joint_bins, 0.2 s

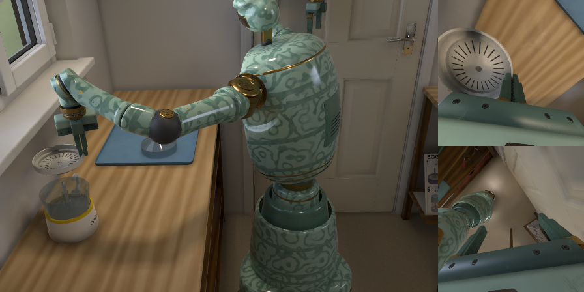R joints 133 17 48 121 6 124 -16, 114 -502 1104, 0 0 -100, 0 -100 0, 110. L joints 125 80 -91 77 143 -139 8, 460 585 999, 1 0 -100, -68 -74 0, 3. Torso joints 209. Base. Camera -457 1405 1651, 43 -76 -49, -88 -47 -5

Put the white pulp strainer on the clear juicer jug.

128 128 128 128 128 128 128 255 129 133 129 129 128 125 125 8 128 128 128 128
